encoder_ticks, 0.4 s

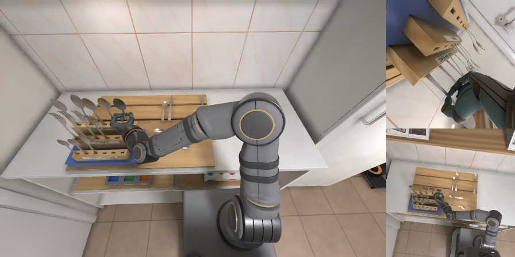R joints 3 30 69 123 25 -58 -134, 411 400 177, 100 6 -2, -6 100 -3, 0, tips 15 30 90, 16 47 92, 6 37 55. Torso joints 451. Base. Head -2 53. Camera 13 157 595, 60 -2 -80, -3 -100 0
2078,2394,2831,3452,2335,1393,522,0,15,30,90,16,47,92,6,37,55,451,0,0,2048,2026,2652

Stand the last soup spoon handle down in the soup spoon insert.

2078,2395,2830,3452,2335,1393,522,7,15,25,90,15,54,92,6,37,59,451,0,0,2048,2026,2652
